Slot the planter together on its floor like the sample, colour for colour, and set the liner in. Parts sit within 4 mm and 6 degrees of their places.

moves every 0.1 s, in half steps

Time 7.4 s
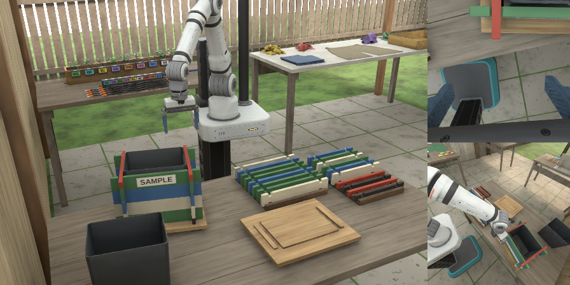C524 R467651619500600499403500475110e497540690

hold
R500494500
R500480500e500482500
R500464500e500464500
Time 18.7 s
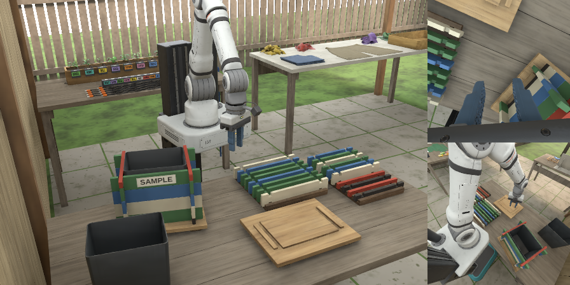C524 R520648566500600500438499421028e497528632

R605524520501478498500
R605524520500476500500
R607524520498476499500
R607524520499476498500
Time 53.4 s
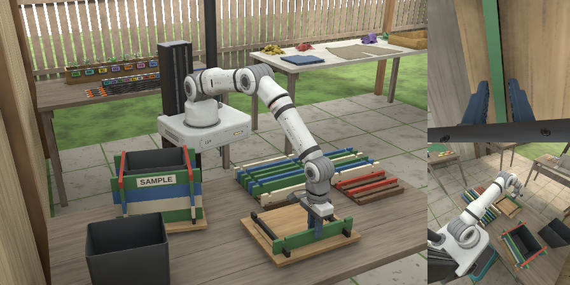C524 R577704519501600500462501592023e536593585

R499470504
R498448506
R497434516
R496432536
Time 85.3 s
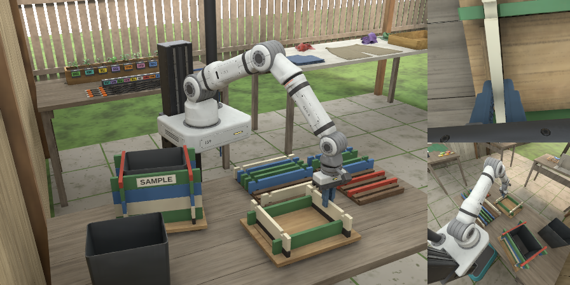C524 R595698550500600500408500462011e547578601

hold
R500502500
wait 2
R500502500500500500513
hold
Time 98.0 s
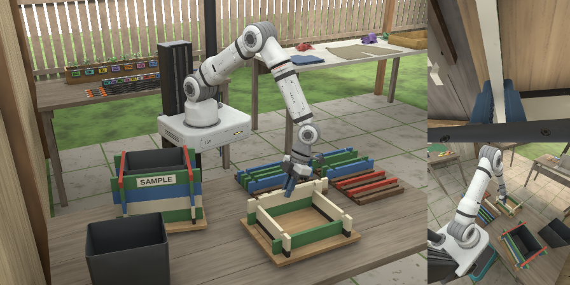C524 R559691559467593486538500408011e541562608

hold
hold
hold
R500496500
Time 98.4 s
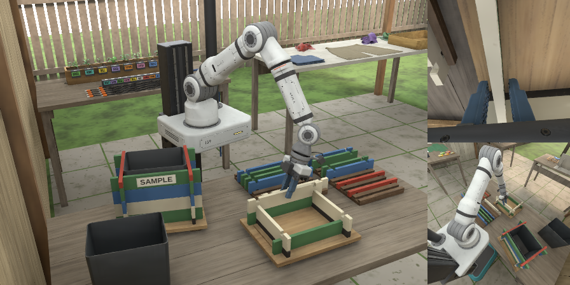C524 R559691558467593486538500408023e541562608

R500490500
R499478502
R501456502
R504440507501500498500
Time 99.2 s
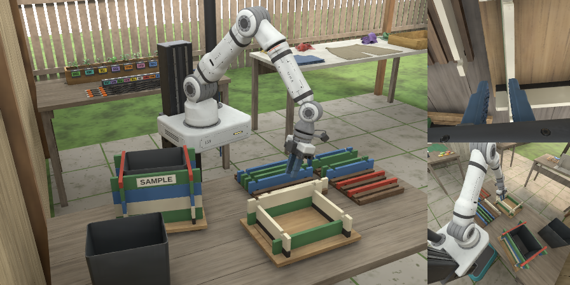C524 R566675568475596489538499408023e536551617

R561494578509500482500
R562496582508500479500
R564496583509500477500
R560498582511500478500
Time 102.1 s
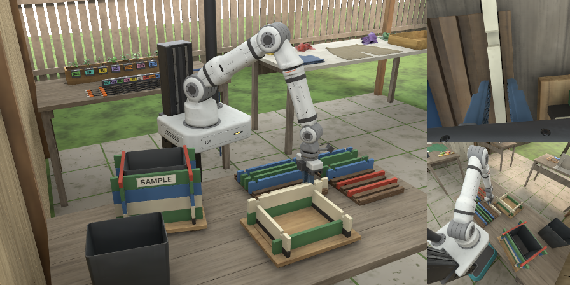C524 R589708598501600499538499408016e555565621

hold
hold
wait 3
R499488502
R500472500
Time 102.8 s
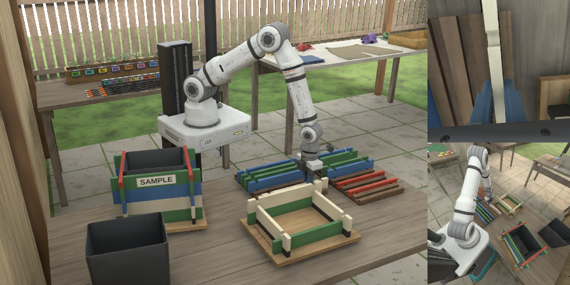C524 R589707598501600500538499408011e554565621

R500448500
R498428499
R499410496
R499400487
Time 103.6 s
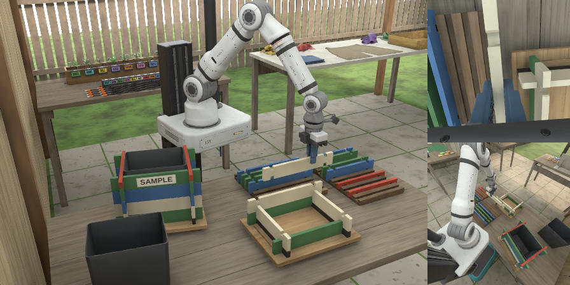C524 R589674589501600500539499408011e539547627

R500474406
R500488398
R499494394
R500496392
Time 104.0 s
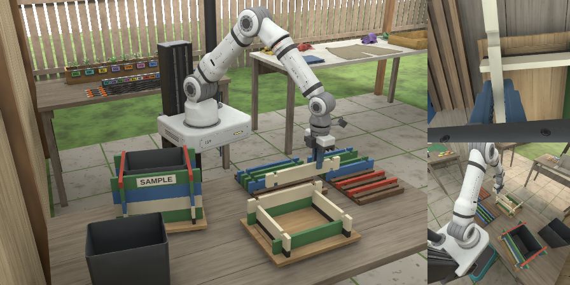C524 R589670567501600500539500408011e537552617

R500496392
R499498394
R499498394
R501496396
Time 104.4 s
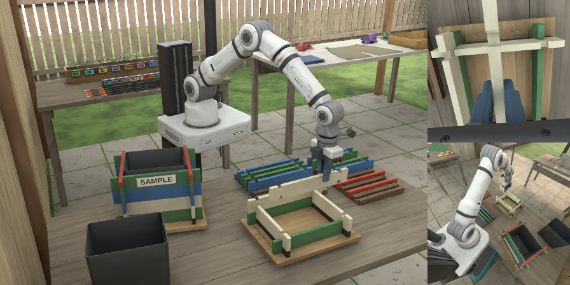C524 R589670544501600500539500408011e538562605

R501496404
R501498419
R500498442
R498498464
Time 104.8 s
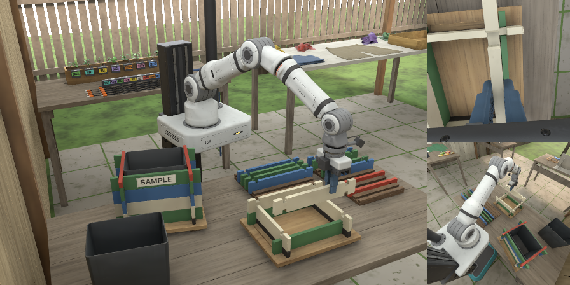C524 R589669527501600500539500408011e538574596

R498498485
hold
hold
R502498501
hold
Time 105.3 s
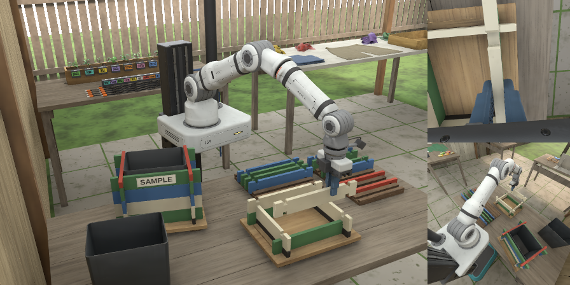C524 R589669525501600499539499408011e538576595

hold
R500506500
R500518500
R500536500
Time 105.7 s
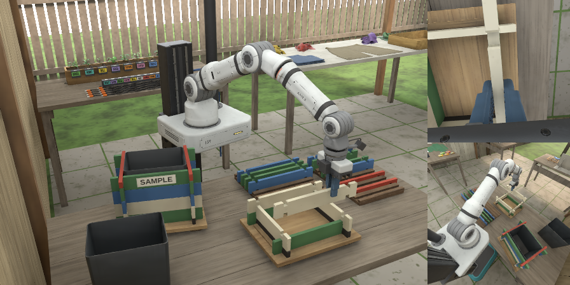C524 R589671525501600499539499408011e538577595

R499548502
R499554502
R500552500
R500544500
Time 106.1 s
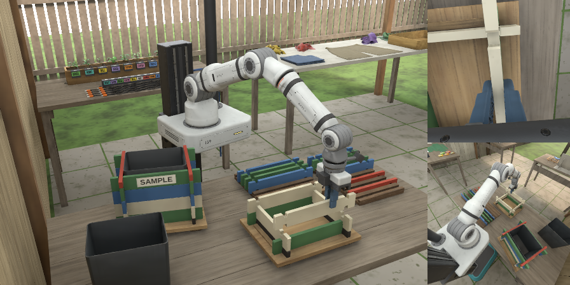C524 R589682525501600500539499408011e540582593

R500534500
R499528502
R499524502
R500520500
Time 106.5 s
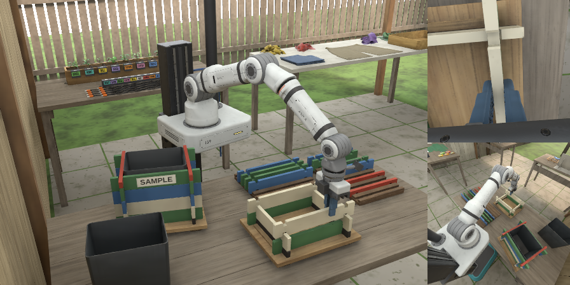C524 R589688525501600499539499408011e541586591

R500518500
R500512500
R500506500
R500504500
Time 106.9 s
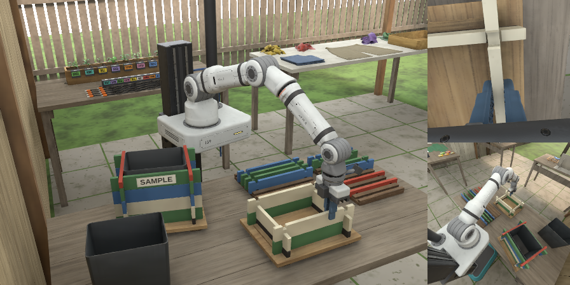C524 R590692525501600499538499408011e541588591

hold
hold
R500500500
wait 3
R500500500500500500512
hold
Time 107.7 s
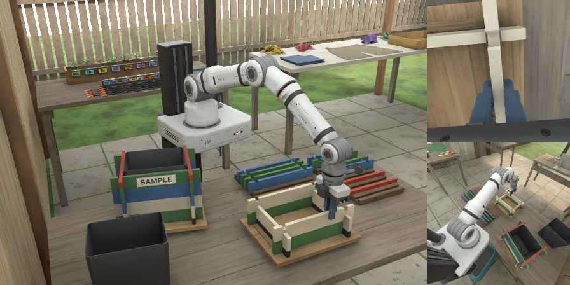C524 R590692525501600500538499408011e541588591

hold
hold
hold
hold
R500496500
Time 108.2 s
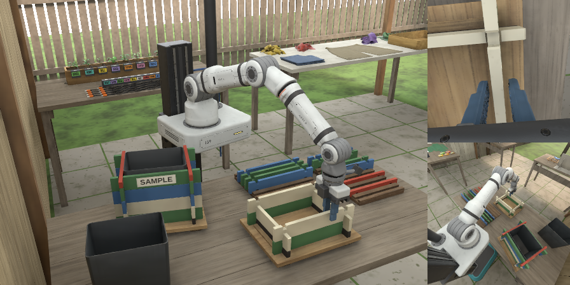C524 R590692525501600500538499408023e541588591

R500486500
R499472502
R500450506
R506438514
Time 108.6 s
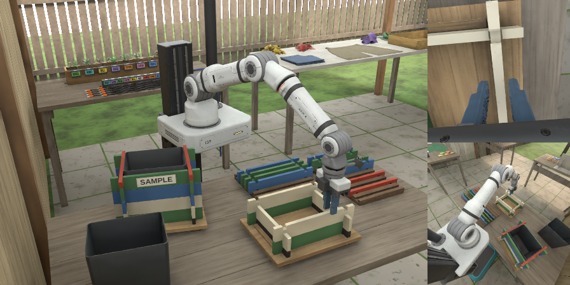C524 R590684525501600499538499408023e541584592

R514438529
R525454551
R535474573
R542492587
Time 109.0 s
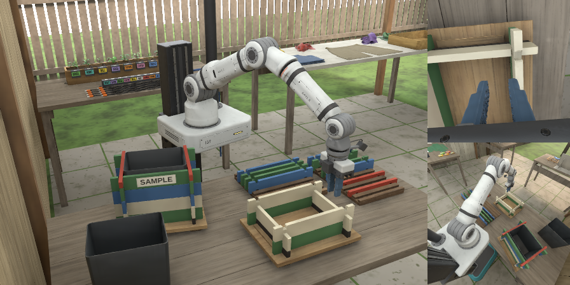C524 R596676538501600499538499408023e542574599

R546502592
R548504593
R546504594
R545502596
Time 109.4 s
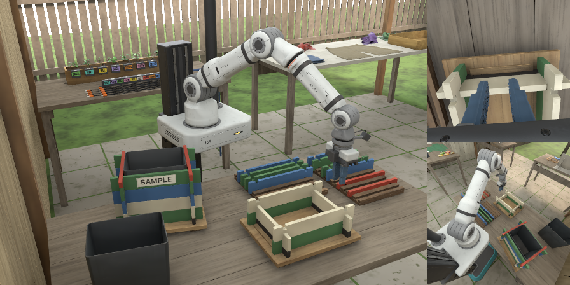C524 R606677558501600499538499408023e547568609

R547502597
R547504597
R548504595
R546502594
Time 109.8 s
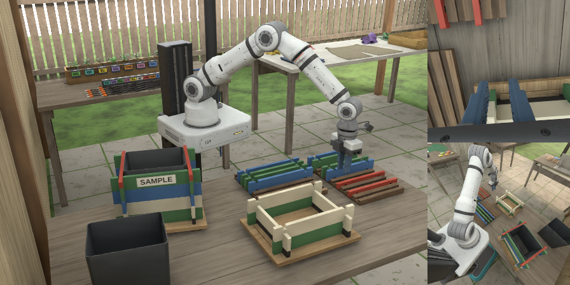C524 R616678578501600499538499408023e553564620

R546504594
R548504595
R548504595
R548504595
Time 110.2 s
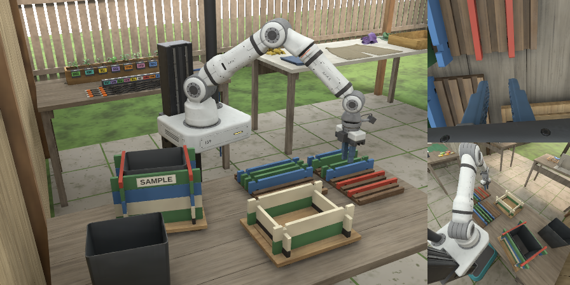C524 R626679599501600499538499408023e558563630

R547504597
R547504597
R546504594
R545504590
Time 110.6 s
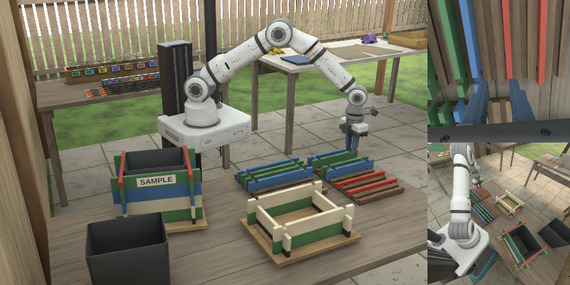C524 R635680619501600500538499408023e564564641

R541502583
R533502568
R522502546
R513502527
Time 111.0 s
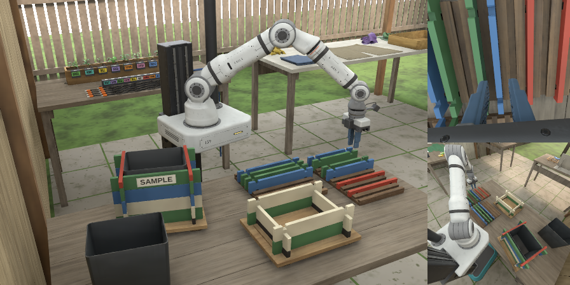C524 R642680632501600500538499408023e567567649

hold
hold
hold
hold
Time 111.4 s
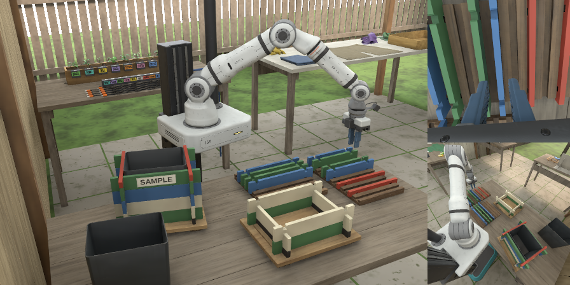C524 R642680633501600500538500408023e568567649

R500508500
R500518500
R500536500
R500550500
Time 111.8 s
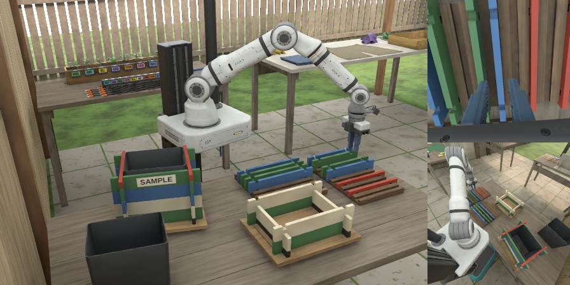C524 R642686633501600500538500408023e569569649

R500564500
R500568500
R498568501
R500560500
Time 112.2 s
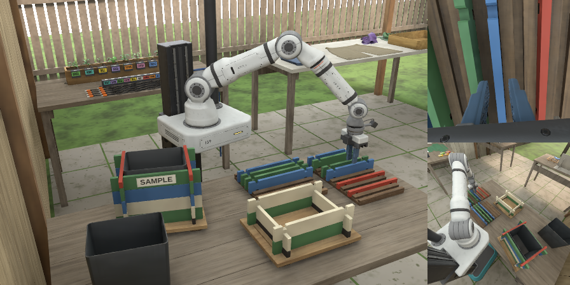C524 R642700633500600500538500408023e574578648

R500550500
R500538500
R500524500
R500512500
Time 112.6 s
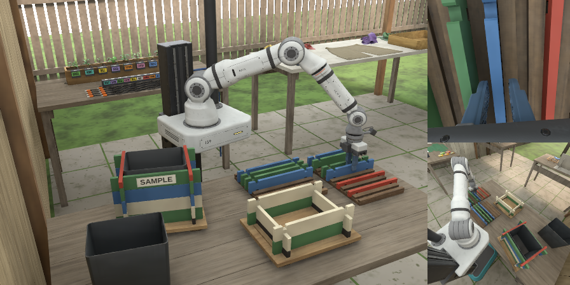C524 R642707633501600500538500408023e576584647

hold
hold
R500498500500502500477
hold
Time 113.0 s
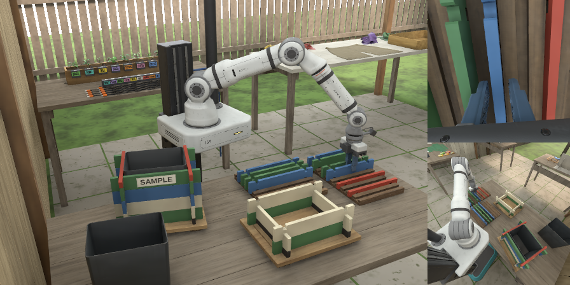C524 R642707633501600500538500407020e576584647

R500500500500500500500
hold
hold
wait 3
R500488500
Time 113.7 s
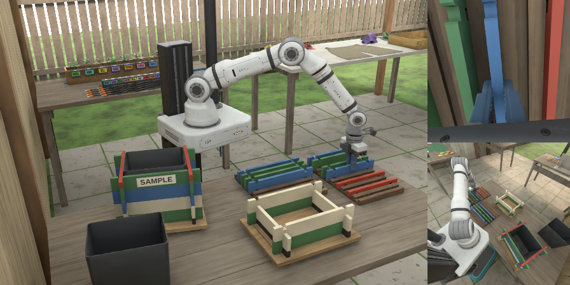C524 R642707633501600500538500407011e576584647

R500472500
R500446500
R496426499
R490412491500504500500
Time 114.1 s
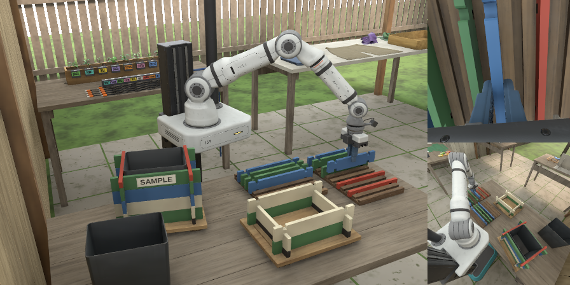C524 R642697633501600500538500407011e573577648

R481414480500508500500
R463430462500516500500
R447448445499524502500
R434464433501530502500
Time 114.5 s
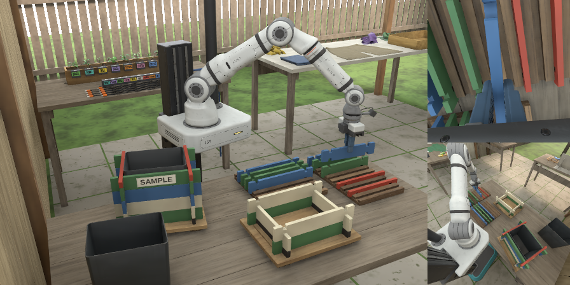C524 R633681623501600500525500403011e565565645

R426472425502534501500
R423476420500534500500
R421476419498534499500
R423478421499534502500
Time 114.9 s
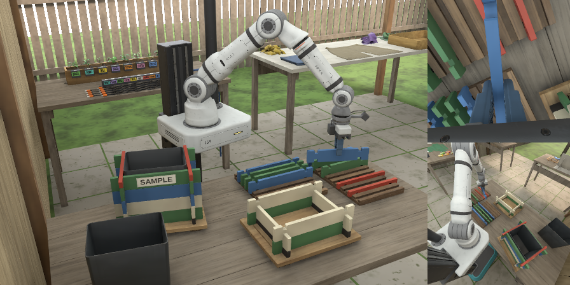C524 R619677608501600500502500400011e555556636

R423478421499534502500
R423478420499534502500
R423478420500534500500
R421480421500536500500
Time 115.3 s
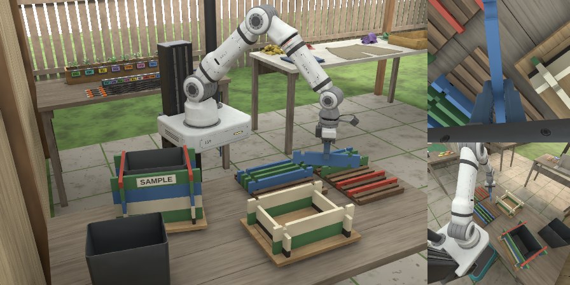C524 R600672589501600500474501403011e545550628

R421484421500536500500
R421488419499534502500
R421492419499534502500
R421494419498536501500
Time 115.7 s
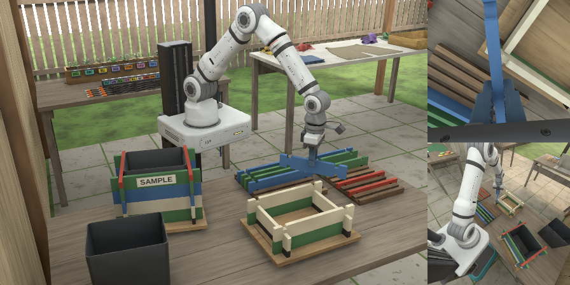C524 R586670573501600500453501412011e535548620

R421492419498536499500
R421492419500534500500
R421494419500534500500
R421494419499536502500
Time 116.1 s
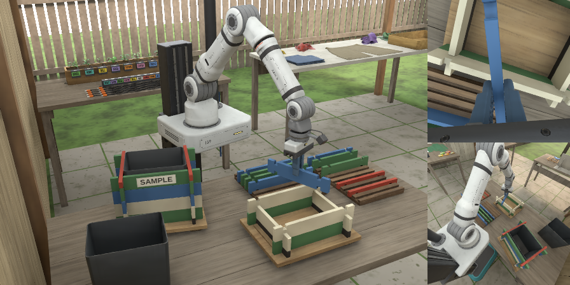C524 R567668554501600500429501430011e527548612

R421492419499536502500
R421492419500534500500
R423494421500534500500
R429494428498532501500
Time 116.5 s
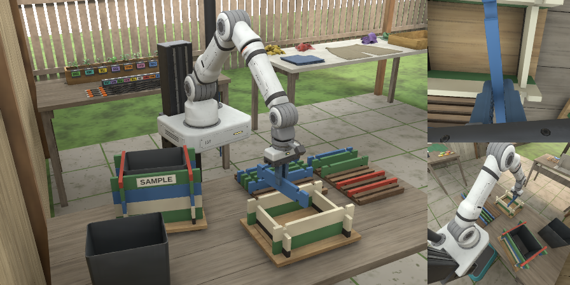C524 R550667536501600500413501450011e518551603

R441494439498526501500
R458496457500518500500
R474498474500512500500
R489498488
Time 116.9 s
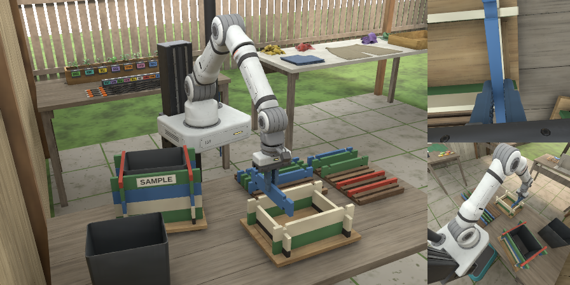C524 R542667528500600500408500461011e514554599

R497498497
hold
hold
R500508500
R500516500
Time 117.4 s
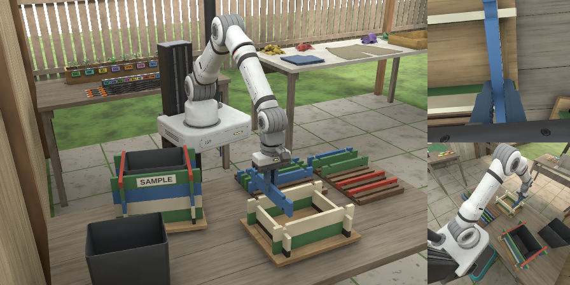C524 R542667528500600500408500461011e513554598

R500530500
R499540502
R501544502
R502542501
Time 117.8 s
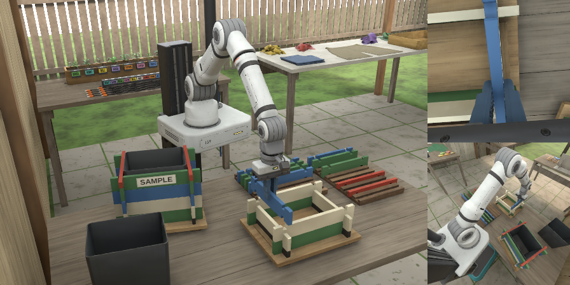C524 R542675528500600500408500461011e515558595

R500534500
R500528500
R500522500
R500522500
